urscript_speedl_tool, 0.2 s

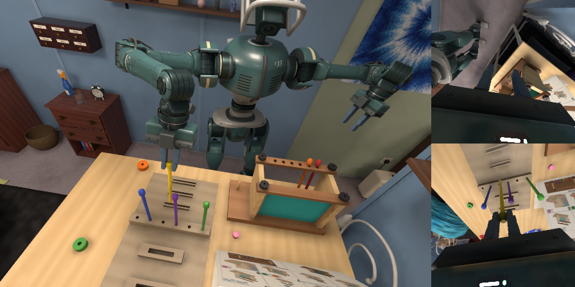R -84 403 332, -10 97 -22, 99 7 -14, 17. L 561 424 605, -20 98 -4, 22 1 -97, 39. Base. Camera 719, 6 69 72, 100 -9 0

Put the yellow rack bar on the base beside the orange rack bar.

speedl(in_tool([0.090, 0.150, -0.152, 0.01, -0.01, -0.34]), a=5) # right
rq_move(255) # right
speedl(in_tool([0.000, 0.000, 0.000, 0.00, 0.00, 0.00]), a=5) # left
rq_move(164) # left
set_base([0.000, 0.000, 0.00])
